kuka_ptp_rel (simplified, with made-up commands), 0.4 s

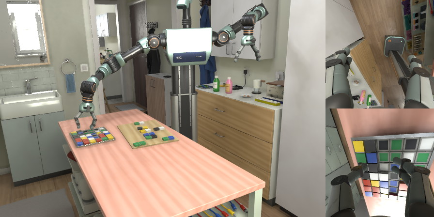R joints -6 65 69 59 -69 -126, 375 -699 57, 6 -18 -98, -32 93 -19, 56, tips 0 -37 146, 12 37 147, -12 36 147. L joints 13 121 139 -60 77 -48, 313 325 392, 0 0 -100, 0 -100 0, 126, tips 0 75 145, 12 -74 147, -12 -74 147. Torso joints 820. Base. Camera 1974 -424 564, -96 12 -26, 13 99 -4

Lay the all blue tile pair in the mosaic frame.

R: PTP_REL {A1 6.42, A2 -8.98, A3 11.03, A4 -6.23, A5 -13.99, A6 10.23}
R: GRIP(79.9)
R: SET_thumb({thumb_x 0.0, thumb_y -2.8, thumb_z 0.1})
R: SET_index({index_x 0.0, index_y 1.8, index_z 0.0})
R: SET_middle({middle_x 0.0, middle_y 2.7, middle_z 0.1})
L: PTP_REL {A1 0.00, A2 0.15, A3 0.05, A4 0.08, A5 -0.12, A6 -0.01}
